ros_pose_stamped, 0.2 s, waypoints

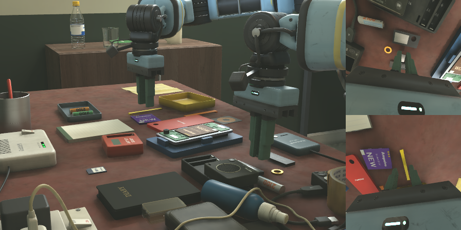R 573 -258 32, 0 0 -100, 17 -98 0, 30. L 514 181 28, 6 2 -100, 19 -98 0, 11. Camera 954 828 300, -37 -89 -26, -92 39 0
right_pose: {position: {x: 0.5729, y: -0.2579, z: 0.0317}, orientation: {x: -0.996, y: -0.088, z: 0.001, w: 0.002}}
right_gripper: {position: 0.0303}
left_pose: {position: {x: 0.5139, y: 0.1806, z: 0.0277}, orientation: {x: -0.995, y: -0.096, z: -0.030, w: 0.005}}
left_gripper: {position: 0.0112}

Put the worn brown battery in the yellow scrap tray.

right_pose: {position: {x: 0.5717, y: -0.2240, z: 0.0482}, orientation: {x: -0.996, y: -0.088, z: 0.001, w: 0.002}}
right_gripper: {position: 0.0631}
left_pose: {position: {x: 0.5172, y: 0.1820, z: 0.0407}, orientation: {x: -0.995, y: -0.096, z: -0.030, w: 0.005}}
left_gripper: {position: 0.0073}
